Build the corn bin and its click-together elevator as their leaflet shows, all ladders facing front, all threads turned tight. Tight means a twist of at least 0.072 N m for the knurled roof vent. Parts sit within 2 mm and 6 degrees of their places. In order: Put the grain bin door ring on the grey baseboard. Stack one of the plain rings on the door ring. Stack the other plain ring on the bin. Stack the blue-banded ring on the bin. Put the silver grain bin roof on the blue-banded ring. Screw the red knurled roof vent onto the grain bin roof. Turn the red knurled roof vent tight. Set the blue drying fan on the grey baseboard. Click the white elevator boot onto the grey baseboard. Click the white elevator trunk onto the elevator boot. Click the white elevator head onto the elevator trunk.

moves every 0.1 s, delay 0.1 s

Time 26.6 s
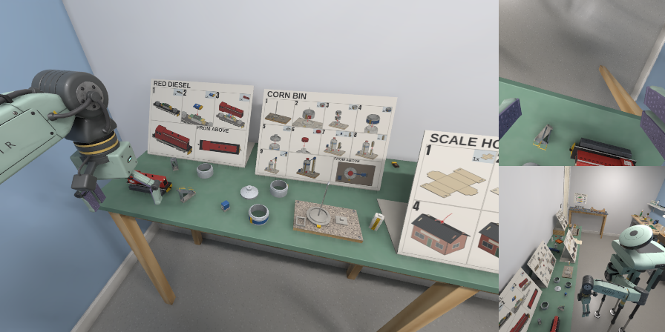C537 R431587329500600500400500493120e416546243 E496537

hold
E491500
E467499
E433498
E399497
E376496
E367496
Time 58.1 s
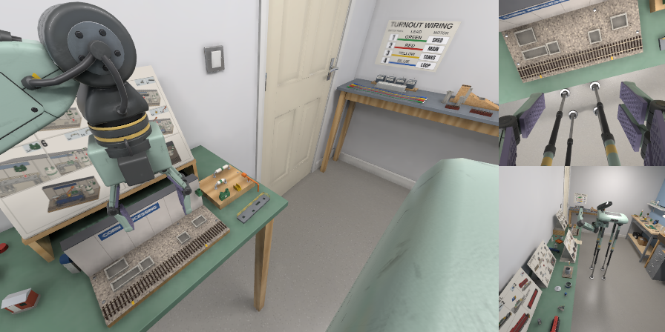C538 R471568313500600500592500539080e409544259 E463538

E642521
E629520
E602516
E567510
hold
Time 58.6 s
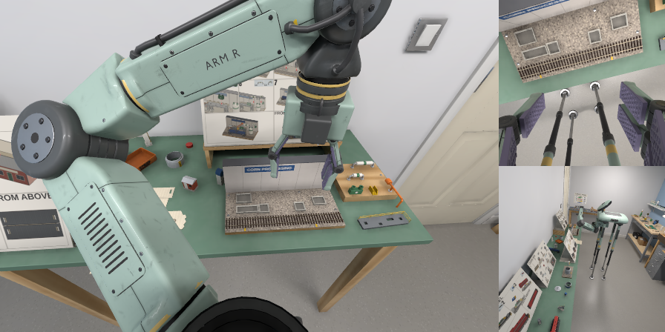C544 R527566314500600500597500476080e445542308 E500544

hold
hold
hold
hold
hold
R489502509500497500500e488501492
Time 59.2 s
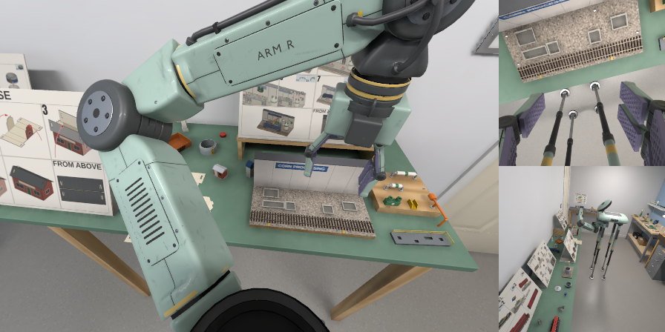C545 R537566311500600500594500465080e455542315 E507545

R478504520500493500500e475498480
R467506529500490500500e469504477
R462507534500488500500e468504474
R460508536500487500500e470503472
R458508537500487500500e474503473
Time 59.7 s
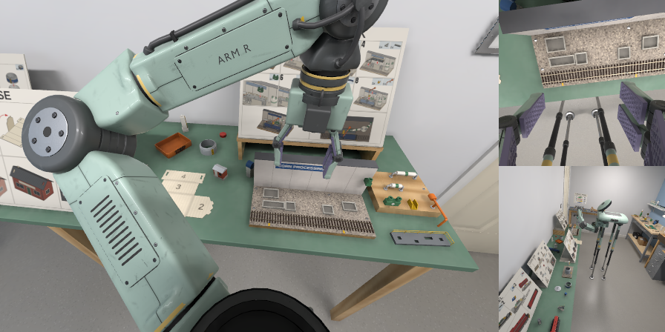C545 R523568323500600499598500479080e443543306 E507545

R458508537501487500500e479497472
R459509536501487500500e483497476
R459509536501487501500e487503484
R459510537501487500500e490510492
R460510538501487500500e492510495
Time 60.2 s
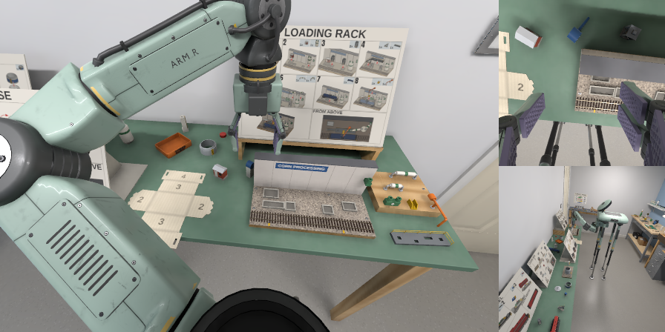C545 R501573342501600499600499503080e433544293 E507545

R460511537500487500500e494508497
R462514537500487501500e497508501
R463517538501487501500e498509503
R466519539501487501500e501509507
R468520539501487501500e503509510
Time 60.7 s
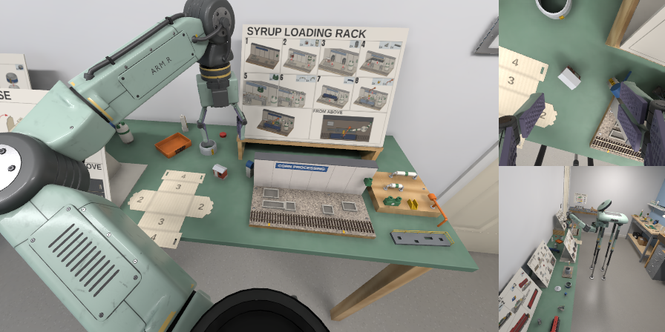C545 R478581364501600499596499529080e430550293 E507545

R472524541501487501500e506511515
R477527541501487501500e508512517
R481531539501486501500e509513518
R486532533501486501500e508514516
R492530523501488500500e504514510
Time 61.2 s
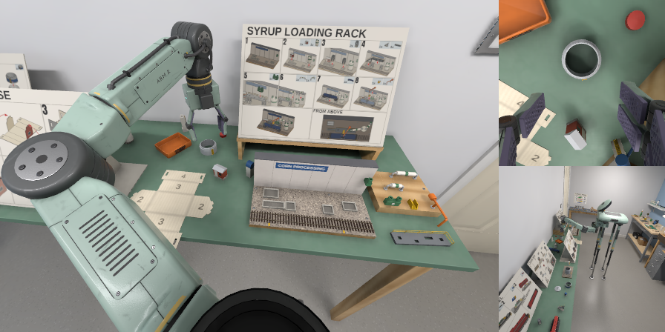C545 R466594382500600499587500550080e433555300 E507545

R498524512501491500500e501511505
R500514504501495501500
R501505501501498501500
R501500500
hold
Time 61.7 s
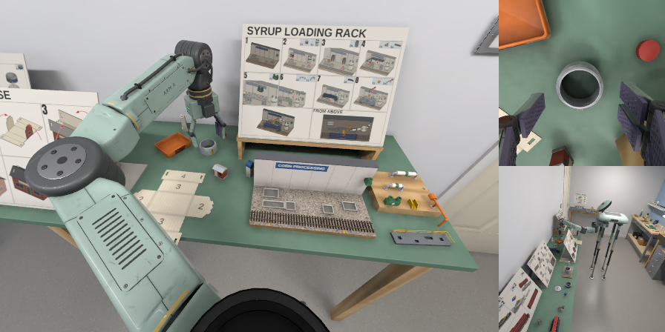C545 R465602386500600500580500559080e434559303 E507545

hold
hold
R497509502
R494517504
R495521503
R498519501
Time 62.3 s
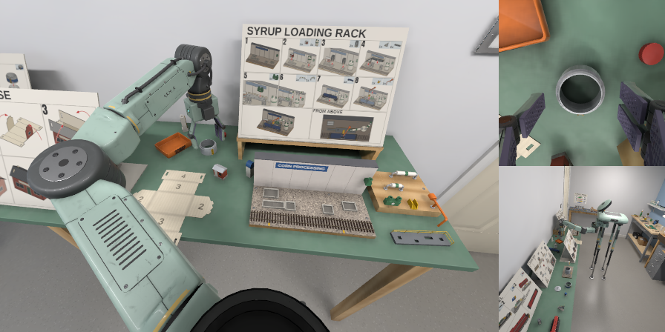C545 R463607387500600500580500559080e433562304 E507545

R500511500
hold
hold
R500500500500500500474
hold
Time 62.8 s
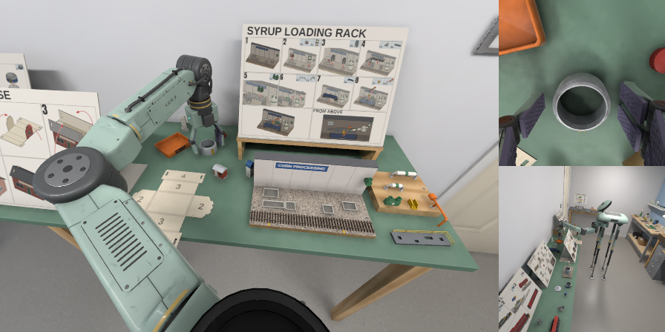C545 R463611387500600500581500559080e433564304 E507545

hold
hold
hold
hold
hold
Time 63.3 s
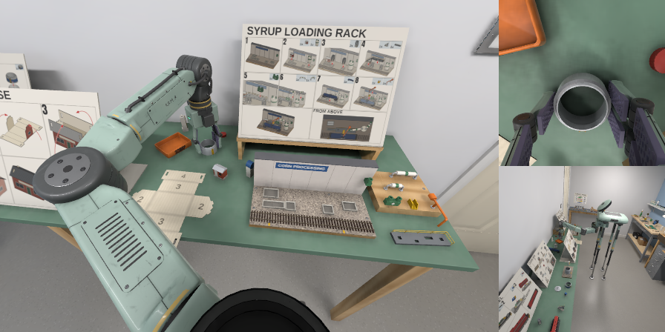C545 R463611387500600500581500559056e433564304 E507545

hold
R500488500e502491500
R500474500500501500500e504484500
R499462501500505500500e507480502
R497457502500509500500e509480503
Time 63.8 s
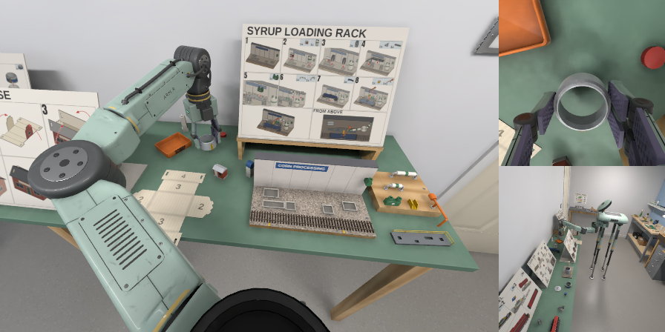C545 R463604387500600500581500558056e434561304 E507545

R495453503500511500500e511478504
R494452504500511500500e513478504
R494453504500511500500e515478505
R494454504500510500500e518478507
R494456503500509500500e519479507
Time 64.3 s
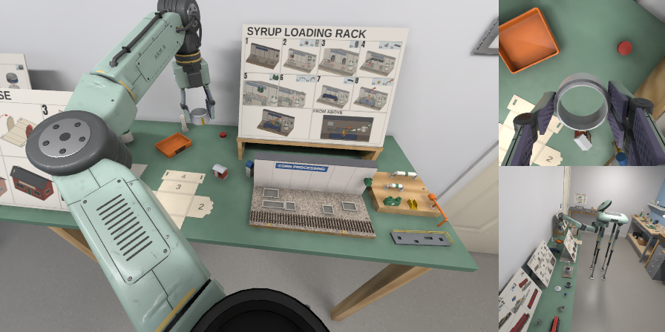C545 R460579389500600500591500541056e440549306 E507545

R495461503500509500500e519481507
R496469502500507501500
R497479502500505501500
R498489501
hold
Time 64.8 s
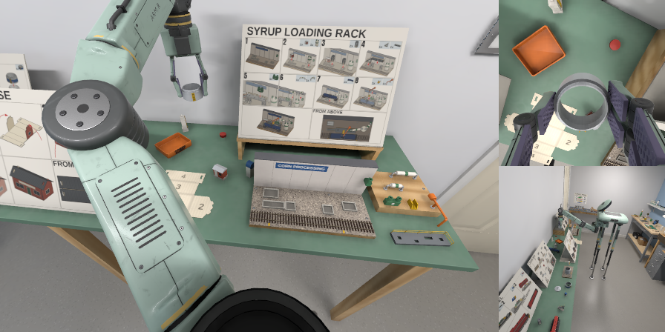C545 R458562391501600500596499529056e449541309 E507545

hold
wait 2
B500502500
B500504500
B499507500
B499509500
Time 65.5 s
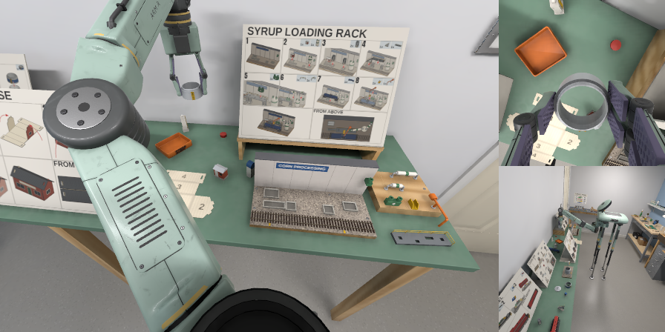C545 R458562390500600500596500529056e449540310 E507545

B499511500
B499513500
B499515500
B499517500
B498519500
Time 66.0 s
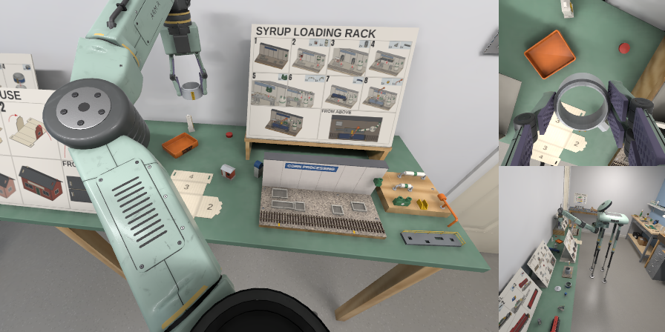C545 R458562390500600500596500529056e448540310 E507545

B498521500
B498523500
B498525500
B498527501
B498529501
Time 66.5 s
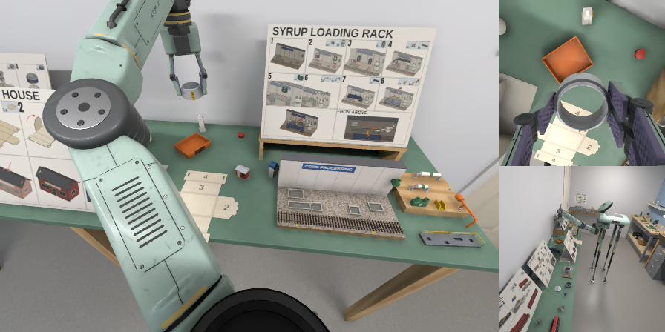C545 R458562390500600500596500529056e448540310 E507545

B497530500
B497533500
B497534500
B497535500
B497536500
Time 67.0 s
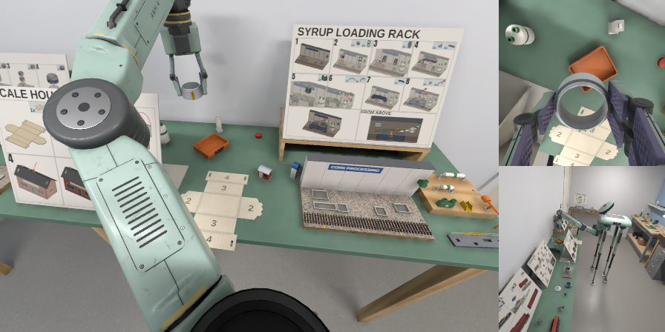C545 R458562390500600500596500529056e448540310 E507545

B497538500
B497540500
B496541500
B496542501
B496543501
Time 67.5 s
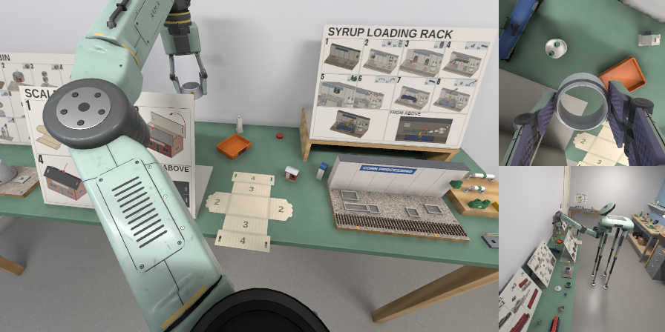C545 R458562390500600500596500529056e449540309 E507545

B497544500
B497545500
B496545500
B496546500
B496546500
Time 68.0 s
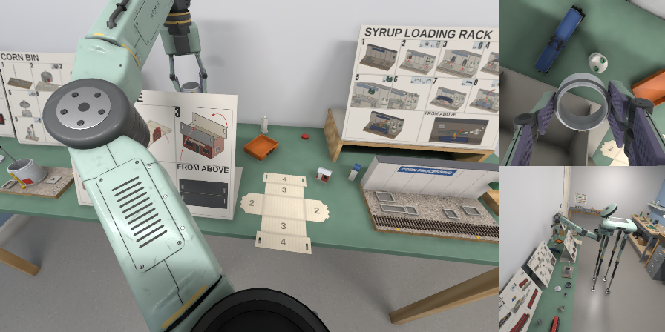C545 R458562390500600500596500529056e449540309 E507545

B496547501
B496548501
B496547500
B496548500
B496548500
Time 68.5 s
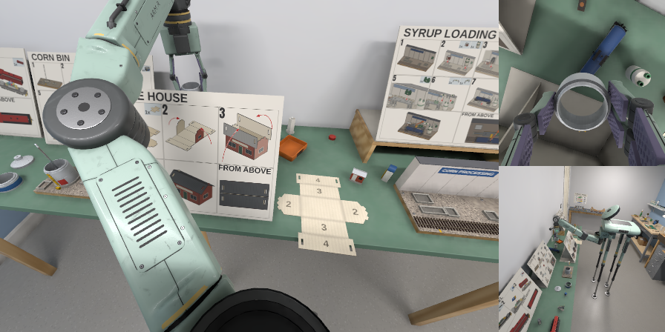C545 R458562390500600500596500529056e447540310 E507545

B496547501
B496548500
B496547500
B496547500
B496546501
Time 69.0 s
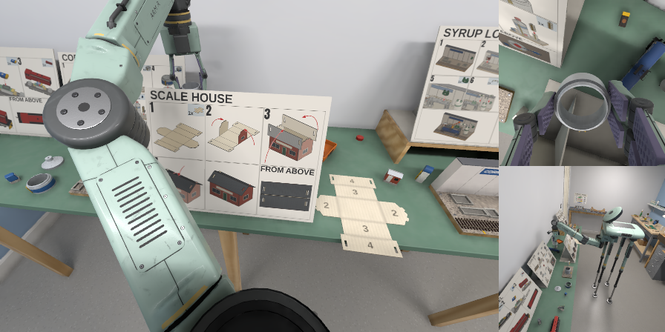C545 R458562390500600500596500529056e449540310 E507545

B496546500
B496546500
B496545500
B496544501
B497542500
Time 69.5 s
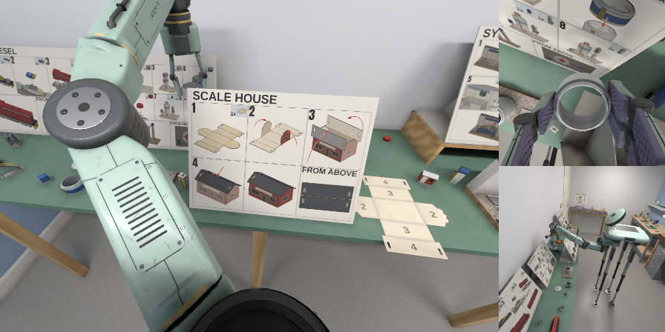C545 R458562390500600500596500529056e449540310 E507545

B497540500
B497540500
B496539501
B497537501
B497536500
